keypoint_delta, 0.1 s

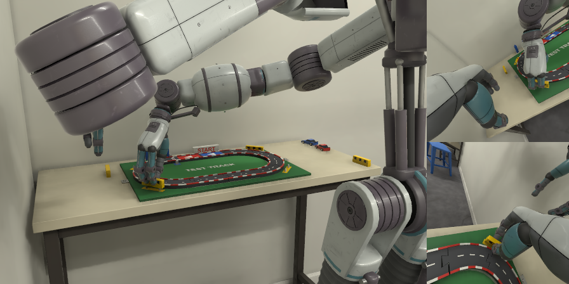R -178 380 1080, -5 100 -2, -38 -4 -92, 8, tips 23 45 153, 30 74 154, 6 73 154. L -302 249 965, 0 100 0, 38 0 -93, 70, tips 21 -13 153, 30 -103 155, 6 -103 154. Base. Camera 418, 0 25 97, 100 1 0

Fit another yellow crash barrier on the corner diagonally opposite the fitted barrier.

R500503500497500491504501507t502517494i500489496m500494498 L499501500503499495499499504t500499500i500500500m500500500 B500500500
